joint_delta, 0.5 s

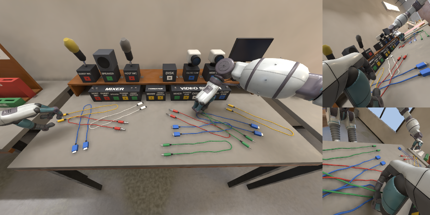R joints 118 54 -93 94 124 -78 -87, 675 -229 24, 0 0 -100, -52 86 1, 0, tips 24 47 134, 29 65 136, 9 54 93. L joints 108 101 -94 106 164 -43 -95, 570 505 67, 31 -39 -86, -53 68 -50, 14, tips 24 -34 133, 26 -82 136, 8 -54 93. Torso joints 334. Base. Head 0 45. Camera 246 0 486, 71 0 -71, 0 -100 0

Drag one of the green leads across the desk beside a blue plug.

R510513509515503498525501t503521487i504480486m500499492 L500501500501500500500500t500500500i500500500m500501500
